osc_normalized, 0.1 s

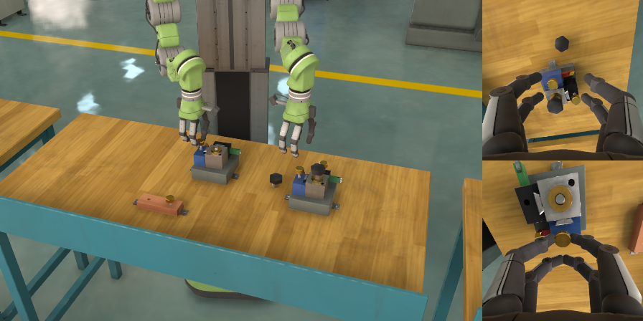R 369 -81 114, 0 0 -100, 93 -37 0, 18, tips 18 -17 146, 18 17 146, -18 5 142, -18 -5 141. L 476 232 173, 0 0 -100, -88 48 0, 64, tips 19 40 147, 18 -40 147, -18 -40 147, -18 40 147. Base. Camera 1732 171 991, -82 -7 -57, -7 100 -2

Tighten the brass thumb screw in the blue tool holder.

[-0.001, -0.001, 0.007, -0.002, 0.000, 0.025, 0.91, 0.005, -0.039, 0.013, 0.000, 0.063, 0.025, 0.000, 0.033, 0.008, 0.000, -0.026, 0.014, 0.000, 0.000, 0.000, 0.000, 0.000, 0.000, -0.02, 0.000, 0.000, 0.000, 0.000, 0.000, 0.000, 0.000, 0.000, 0.000, 0.000, 0.000, 0.000, 0.000, 0.000, 0.000]
